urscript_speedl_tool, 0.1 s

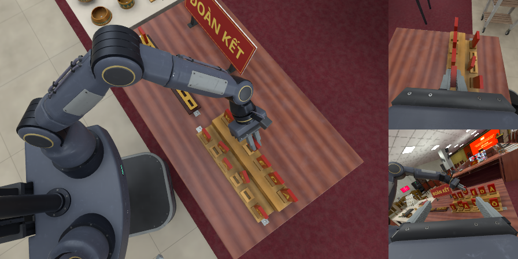R -50 593 -184, 47 7 88, 80 39 -45, 110. L 177 735 143, 36 77 -52, -83 1 -56, 11. Camera 894, -3 97 26, 100 3 0

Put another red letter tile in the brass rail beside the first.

speedl(in_tool([0.000, 0.000, 0.000, 0.00, 0.00, 0.00]), a=5) # right
rq_move(0) # right
speedl(in_tool([0.059, 0.013, -0.212, 0.00, 0.00, 0.00]), a=5) # left
rq_move(255) # left
